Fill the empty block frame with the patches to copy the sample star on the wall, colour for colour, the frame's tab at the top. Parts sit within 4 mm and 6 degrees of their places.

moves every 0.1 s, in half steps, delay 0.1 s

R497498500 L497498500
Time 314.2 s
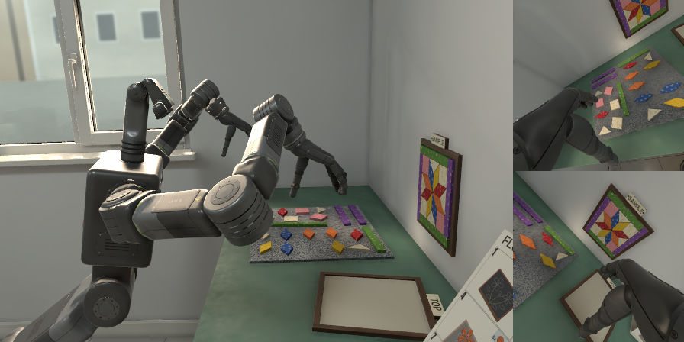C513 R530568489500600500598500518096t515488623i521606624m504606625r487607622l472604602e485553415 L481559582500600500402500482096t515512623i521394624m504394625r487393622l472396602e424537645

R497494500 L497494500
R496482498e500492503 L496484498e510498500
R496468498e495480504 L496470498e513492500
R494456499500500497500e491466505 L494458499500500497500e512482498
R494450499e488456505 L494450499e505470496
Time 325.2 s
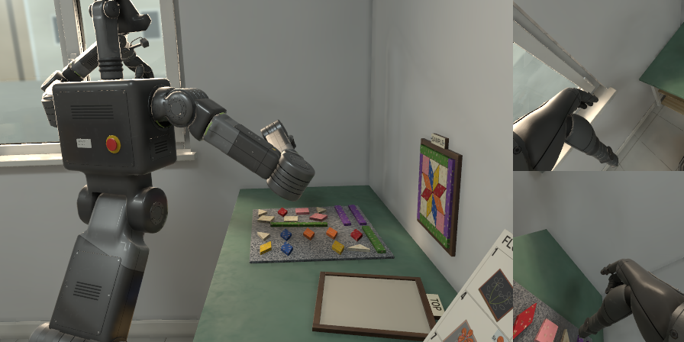C513 R520577612531588536499462593072t515488623i515606624m506543575r490540566l479539560e515560497 L390509649500600500461500408096t515512623i521394624m504394625r487393622l472396602e313501638

R484516446472532538500e507484496
R484514449474530532500e507486496
R485510453478526526500e507486496
R487510459479522522500e506488498
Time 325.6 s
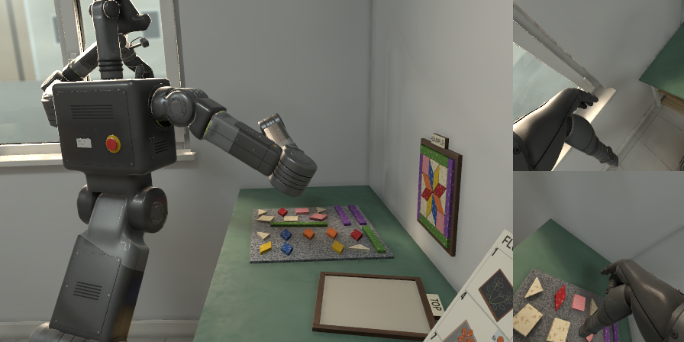C513 R516581601513598515526482595072t515488623i515606624m506543575r490540566l479539560e516557496 L390508649500600500461500408096t515512623i521394624m504394625r487393622l472396602e313501638

R488506463481520518500e506490498
R490502469486518514500e504492499
R491502476489514509500e504494499
R494502484492510506500
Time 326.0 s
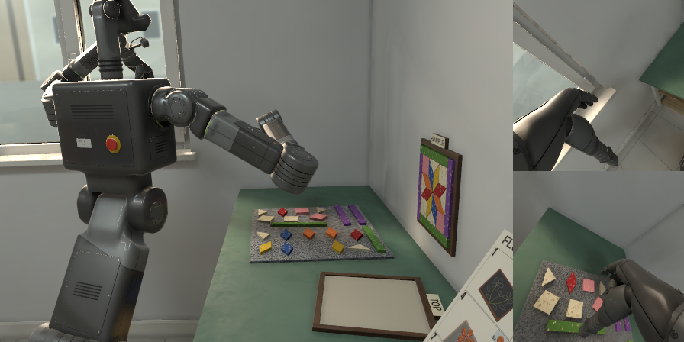C513 R514582594502600503540496592072t515488623i515606624m506543575r490540566l479539560e517556495 L390509649500600500461500408096t515512623i521394624m504394625r487393622l472396602e313501638

R495500491495506504500
R497498497497502503500
hold
hold
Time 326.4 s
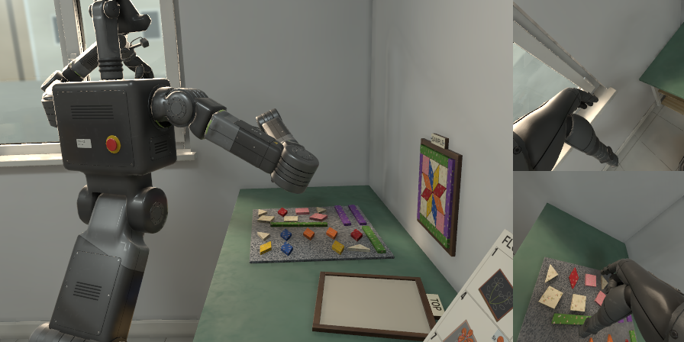C513 R513583592500600500543500590072t515488623i515606624m506543575r490540566l479539560e517555495 L390508649500600500461500408096t515512623i521394624m504394625r487393622l472396602e313501638

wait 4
R497496500
hold
hold
R500498500
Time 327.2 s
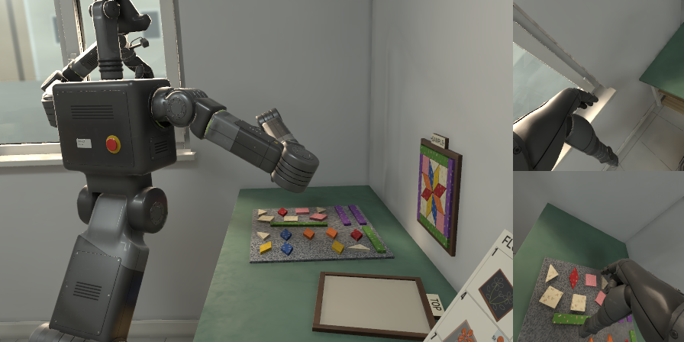C513 R513582592500600500543500590072t515488623i515606624m506543575r490540566l479539560e518555495 L390508649500600500461500408096t515512623i521394624m504394625r487393622l472396602e313501638

hold
R503496497t500505501i500495501
R509490492t500511501i500490501
R523496484t500512501i500489501
R538512474t500513500i500487500
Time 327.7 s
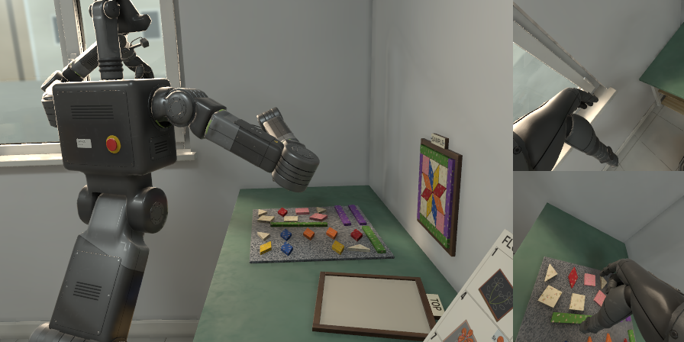C513 R514581591500600500543500590060t515496624i516597625m506543575r490540566l479539560e518554494 L390509649500600500461500408096t515512623i521394624m504394625r487393622l472396602e313501638

R547540466t500512500i500487500
R552570463t500513500i500487500
R547594466t500508500
R538610474t500511500i500490500m500500499r500500499l500500499
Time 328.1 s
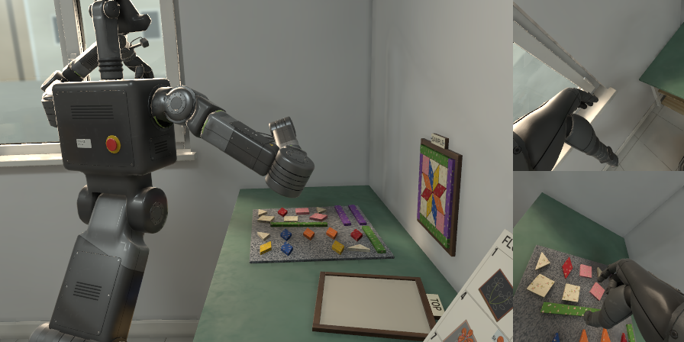C513 R523591585500600500543500591037t515511624i516582625m506543575r490540566l479539560e513555486 L390508649500600500461500408096t515512623i521394624m504394625r487393622l472396602e313501638

R523606484t499500500i500498500m499500500r500501500
R512592490t500503500i500497500
R506570495t500502500i500496500
R502550499t501517497i501483497m501500498r500500498l500500499
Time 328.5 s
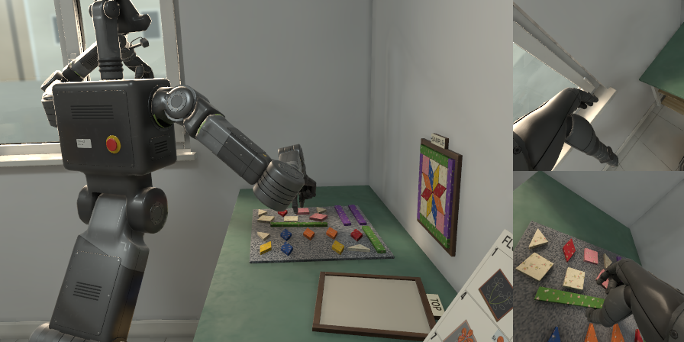C513 R528610581500600500543500590030t515515624i516577625m506543574r490541566l479539559e506562482 L390508649500600500461500408096t515512623i521394624m504394625r487393622l472396602e313501638

R500534500t500501500i499500500m501500500r500499500l500500501
R498522501t500498500l500500501
R500512500r500500501
hold
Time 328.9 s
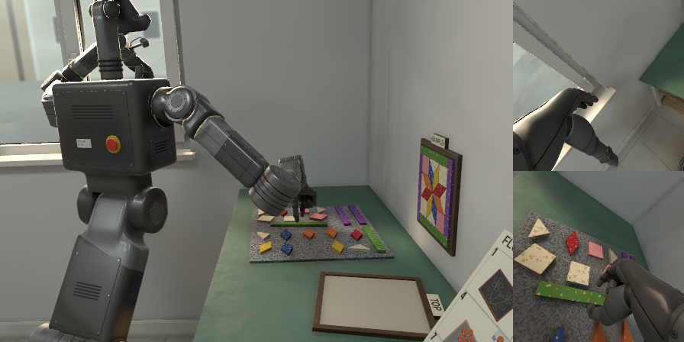C513 R528617581500600500543500590025t515519624i515574625m507543574r490540566l478539560e504565482 L390508649500600500461500408096t515512623i521394624m504394625r487393622l472396602e313501638

hold
R498498501
hold
Rt500503500i500497500
R496502501500498500500t500504500
R496506501t501513498i502488498m500500498r500500498l501500498
R496512501500498500500t500501500i500498500m499500500r500500499l501500500
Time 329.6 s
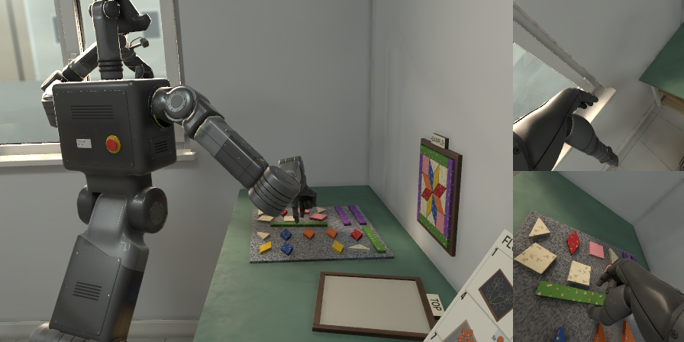C513 R528618581500600500542500591019t515523624i515571625m507543574r490540566l479539560e503565482 L390508649500600500461500408096t515512623i521394624m504394625r487393622l472396602e313501638

R496516501500498497500t500509499i501491499m500500499r500500499l500500499
R497516500t499495501i499505501m500500501r500500501l500500501
R500516500
R500514500
